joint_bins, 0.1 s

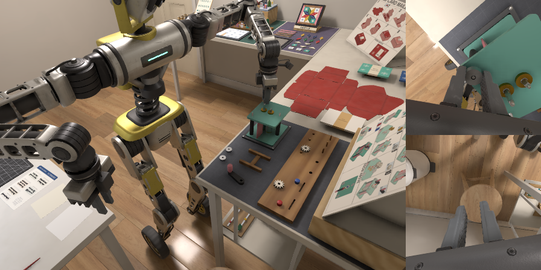R joints 86 92 -85 130 -89 90 8, 301 -358 194, 0 0 -100, -50 87 0, 20. L joints 69 95 -85 131 -100 76 -96, 279 364 124, 0 0 -100, 72 -70 1, 22. Torso joints 446. Base. Camera 763 -420 715, -57 50 -65, 71 70 -8

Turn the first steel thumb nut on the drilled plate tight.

128 128 128 128 128 128 128 46 126 128 130 128 128 128 85 1 128 128 128 128
